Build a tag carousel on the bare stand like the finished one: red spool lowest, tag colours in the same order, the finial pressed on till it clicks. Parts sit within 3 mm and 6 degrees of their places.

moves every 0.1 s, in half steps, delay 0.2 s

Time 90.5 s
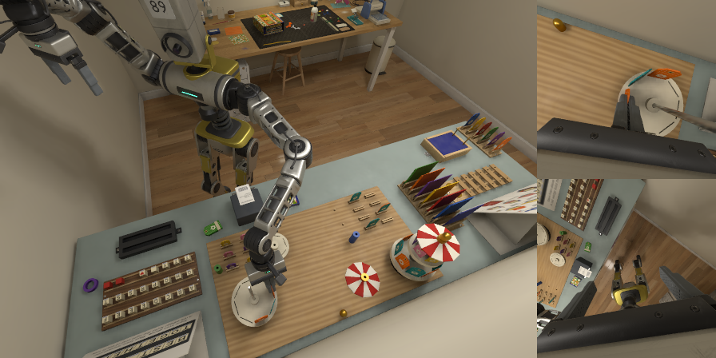C554 R377590391500600500410500544110e366571453 L499704289515591461407500464001e521639375

hold
hold
L500500500500500500519
hold
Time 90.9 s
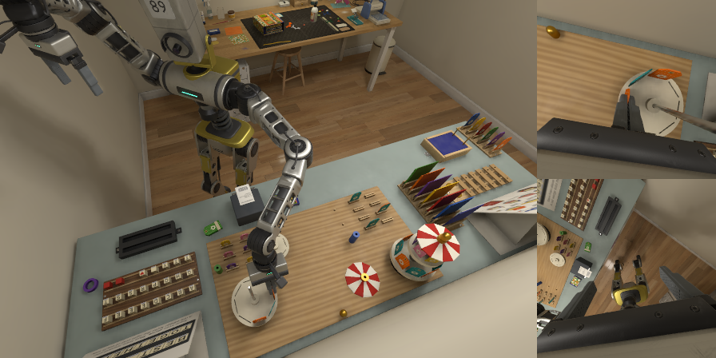C554 R377590391500600500410500544110e366571453 L500704288513591460405500469001e521640375

hold
hold
L500492500
L500480500
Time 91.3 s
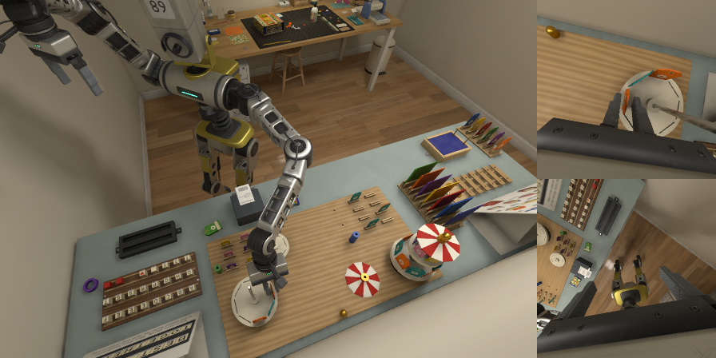C554 R377590391500600500410500544110e366571453 L500704288513591460405500469020e521640375

L501458501
L504432504
L519426521
L544446546
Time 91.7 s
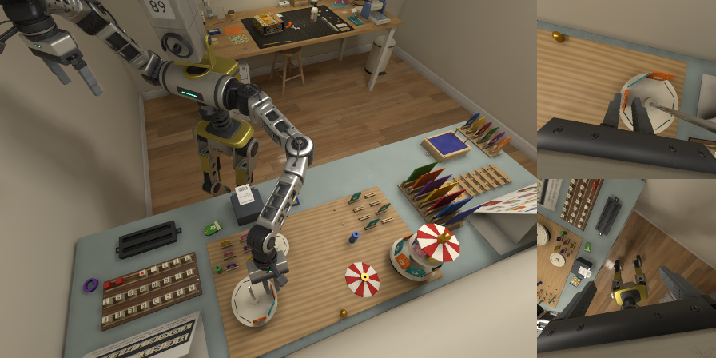C554 R377590391500600500410500544110e366571453 L500694289513591460405500469020e523637376

L569470567
L583490581
L590500585500494500500
L595502584500484500500
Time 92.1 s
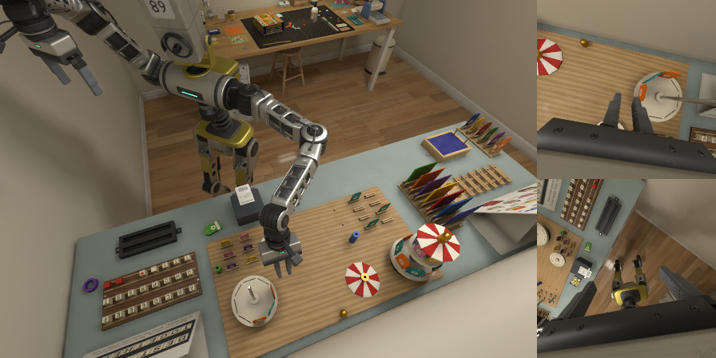C554 R377590391500600500410500544110e366571453 L511686300513591460405500469020e533635384

L600502578501470501500
L604502574501454501500
L608504569501446499500
L607506565501442499500
